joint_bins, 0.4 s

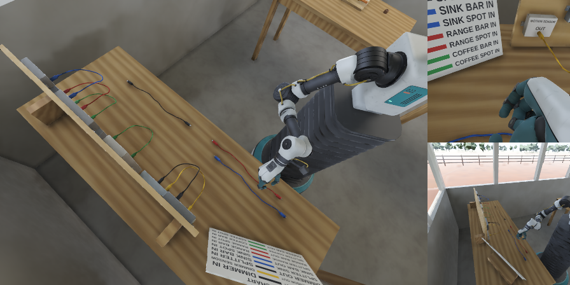R joints -9 34 118 9 -71 83, 436 -384 125, 35 30 -89, 55 -83 -7, 12, tips 17 28 107, 17 67 108, 7 43 74, -10 40 66, -22 40 59. Torso joints 427. Base. Camera 662 -688 1009, -39 2 -92, -20 97 11

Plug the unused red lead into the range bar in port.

118 109 123 137 163 66 32 128 128 128 128 128 128 128 128 128 128 128 128 128 128 128 128 128 128 128
